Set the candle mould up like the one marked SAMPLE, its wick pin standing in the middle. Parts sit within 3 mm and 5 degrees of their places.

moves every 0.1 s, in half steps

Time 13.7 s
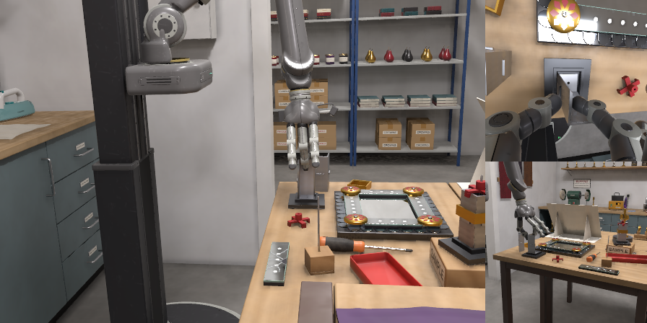C514 R542595609505598479485480403013t500481675i530611668m500517678r470611668e518433645

R500480500i500512491r500512491
R500462500i500509493r500509493e470466488
R500456500500496500500
R500460500501488501500t500496500m500503500
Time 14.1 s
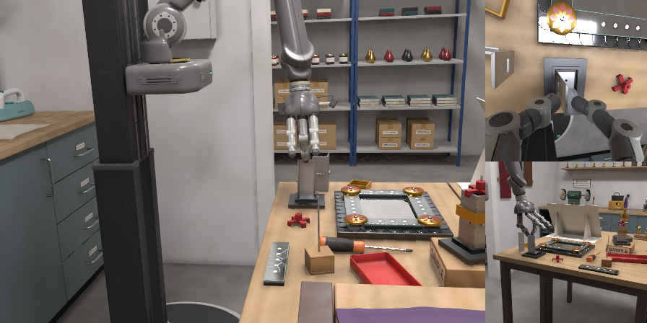C514 R542588609505598479486479403013t500481676i530624658m500517678r470624658e513427643

R503466506503478503500i500501499r500501499
R507470510503468503500t500497500m500503500
R511474514503462503500
R516480518503462503500
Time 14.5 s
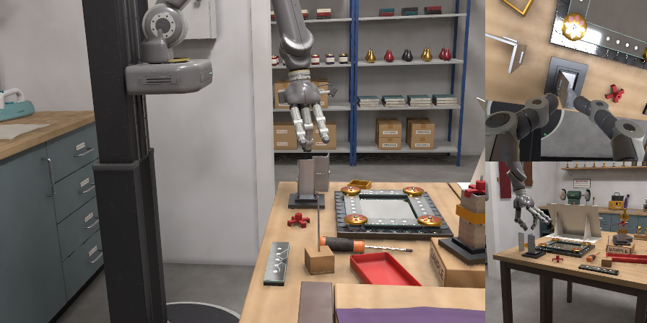C514 R544581611508598482509481402020t500477676i530623658m500520678r470623658e506421638

R519486521503464503500
R520490522503464503500
R520494522501462501500i500502498
R519496524501462501500
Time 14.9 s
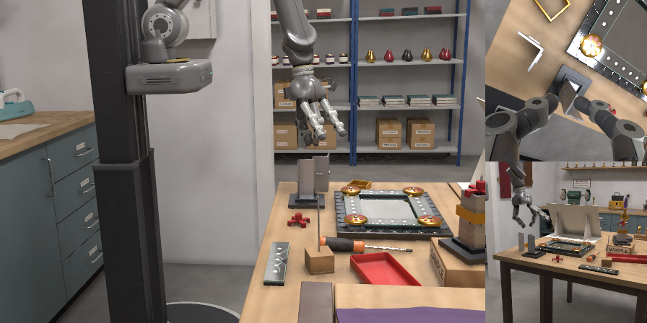C514 R548579616511598486536483409020t500477676i530623658m500521678r470623658e504419634

R520500525503464503500
R521504524503464503500
R521508524503464503500
R520508525501464504500r500502498
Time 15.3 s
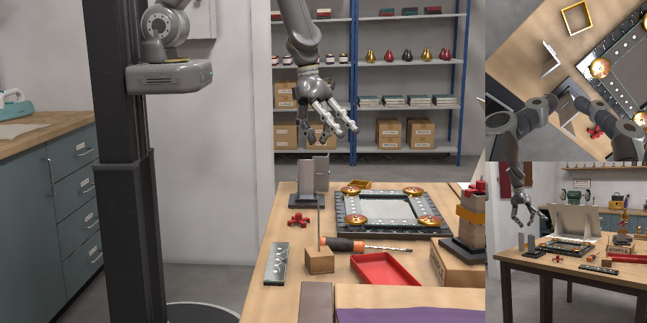C514 R553579621512599491561485422020t500477676i530623659m500521678r470623658e505420629

R519510524500464503500
R520510522500462503500
R520512522501462504500
R519514521501464504500
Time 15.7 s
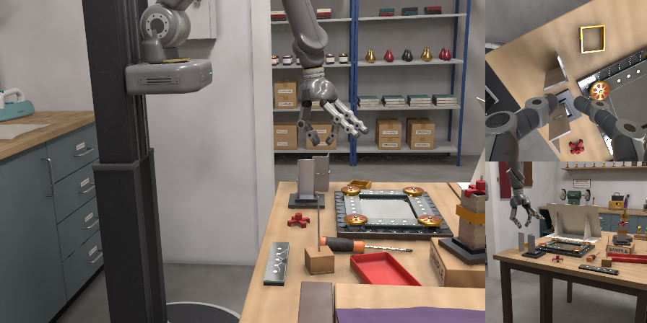C514 R557582627511599494581487443020t500477676i530623659m500521678r470623659e508424625

R519514521500464503500
R517514522500464503500
R519512524501464501500e514520477
R516512518499470501500e513518482
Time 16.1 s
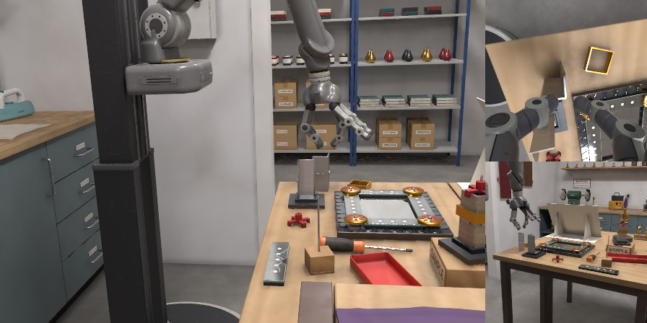C514 R561585632510599497594489468020t500477676i530623659m500521678r470623659e511428621

R509506508499482501500e508510491
R503502503
hold
hold
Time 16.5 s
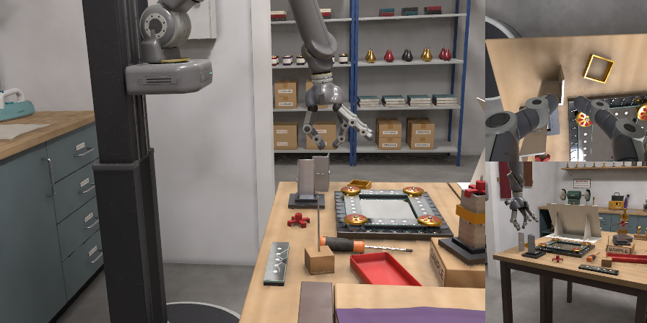C514 R562586633510599497597490476020t500477676i530623659m500521678r470623659e513429620

R497514500
R496530499
R497538500
R500536500t500504500i500502498m500496500r500502498
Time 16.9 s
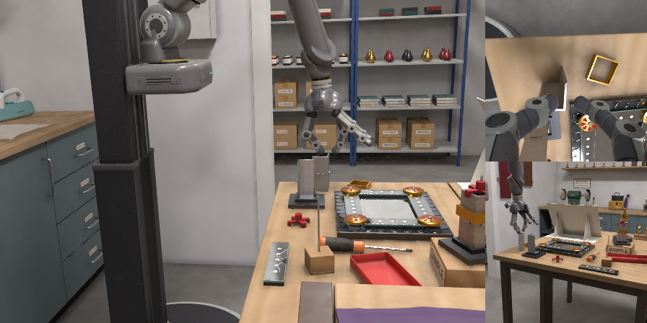C514 R562591633510600498597490476020t500477676i530623659m500521678r470623659e516432622

R500526500t500505500m500495500
R500518500t500505500m500495500
R499510499t500505500m500495500
Rt500505500m500495500
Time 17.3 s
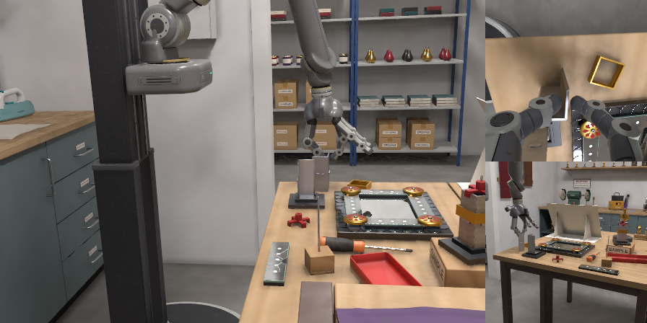C514 R562596633510599497596490476009t500483676i530622659m500515678r470622659e519435624

Rt500505500m500495500
Rt500505500m500495500
Rt500505500m500495500
Rt500503499m500495498
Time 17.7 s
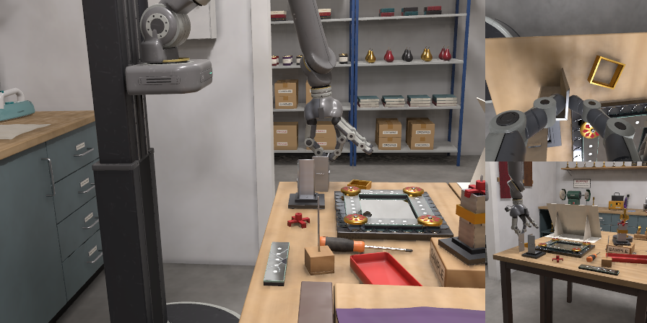C514 R562596633510599497596490476001t500487676i530622659m500511679r470622659e519435624

Rt500509495i500499500m500484492r500499500
Rt500516492i500496504m500474486r500496504
R500498500t500518491i500493506m500472485r500493506
R501480499t500518491i500493505m500472485r500493505
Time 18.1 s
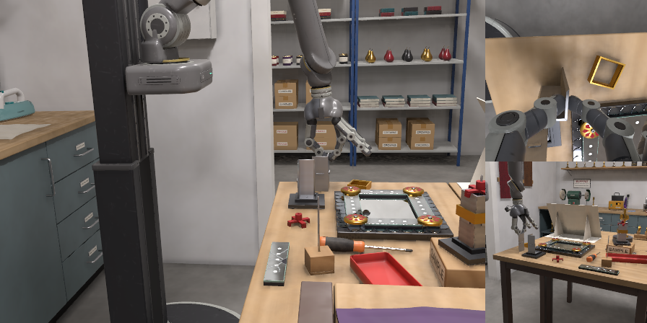C514 R562595633510599497596490476000t500488675i530616665m500509678r470616665e519435624

R504460493500498500500i500493505r500493505
R510448476500496500500i500493504r500493504
R517446455500496500500i500493504r500493504
R521454431501496501500i500493504r500493504
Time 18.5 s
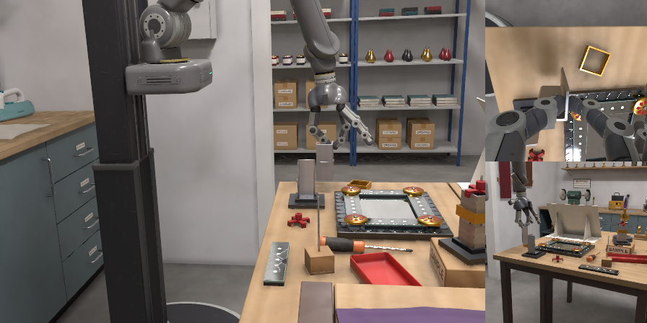C514 R564585628510599497597489478000t500488675i530607670m500509678r470607670e512430616

R515464414501494501500i500492505r500492505
R496482407500494500500
R477500410500496500500e466502438
R456514431500496500500
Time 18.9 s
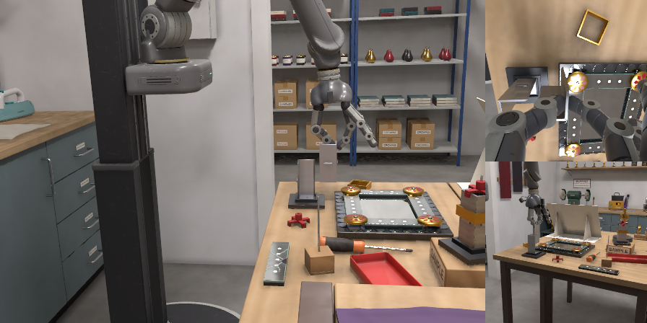C514 R562582606510599498598490482000t500488675i530600675m500509678r470600675e504429602

R444520451500496500500
R445522468500496500500
R453520482
R465516488500498500500
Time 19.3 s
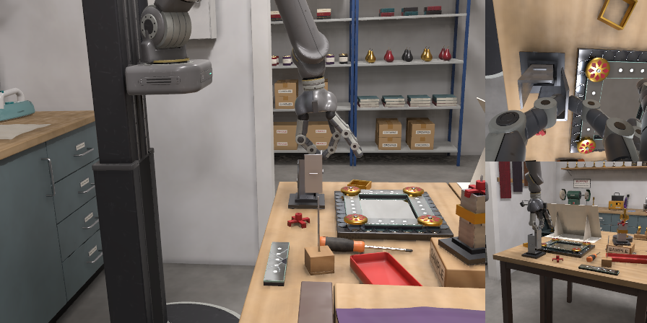C514 R551586600510599499598490485000t500488675i530599675m500509678r470599675e500429597

R476510493
R487504496499500501500
hold
hold
